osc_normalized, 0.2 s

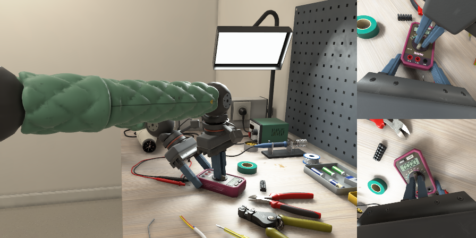R 1066 121 44, 13 4 -99, -85 -51 -13, 8. L 1033 155 16, 54 -51 -67, -69 -73 0, 74. Camera 810 -615 391, 18 95 -25, 98 -19 0

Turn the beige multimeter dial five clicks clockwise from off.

[0.000, 0.001, 0.000, -0.001, 0.005, -0.006, 0.57, 0.000, 0.001, 0.000, 0.000, 0.000, 0.000, -0.16]
